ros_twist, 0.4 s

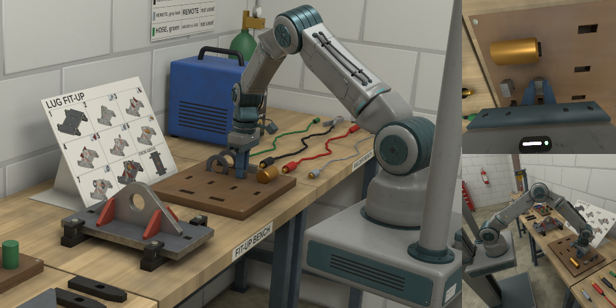R 615 -195 860, 0 0 -100, -15 99 0, 15. Base. Camera -546 1505 1524, 55 -78 -29, -80 -59 6

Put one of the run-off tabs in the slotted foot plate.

twist: {linear: {x: -0.009, y: 0.019, z: 0.100}, angular: {x: 0.00, y: 0.00, z: 0.00}}
gripper: {position: 0.000}
cmd_vel: {linear: {x: 0.000, y: 0.000}, angular: {z: 0.000}}
